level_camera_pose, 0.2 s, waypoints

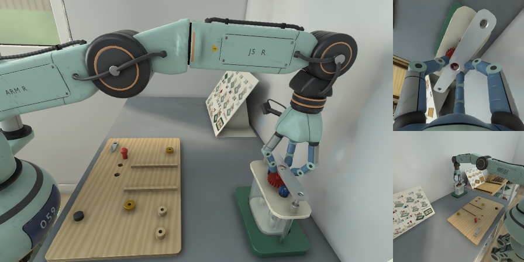R 222 306 385, -1 100 0, 100 1 8, 28, tips 0 -28 146, 14 13 143, -14 13 143. Base. Camera 492, 2 49 87, 100 -4 0
R556577346499600500600501508028t500500500i500500500m500500500 B500500500

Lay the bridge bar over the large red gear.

R556577346499600500600501508014t500514495i495493497m504492497
